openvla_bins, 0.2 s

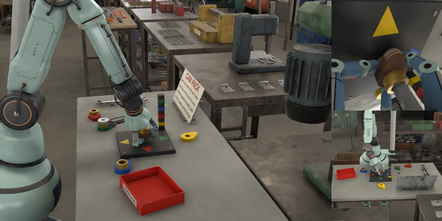R -79 94 1372, 16 64 75, 27 -76 59, 37, tips 0 -20 133, 27 14 150, -26 13 150. Base. Camera 640, 0 -92 -38

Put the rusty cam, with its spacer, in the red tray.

128 123 126 128 128 128 42 128 128 128 128 128 128 128 128 128 128 128 128
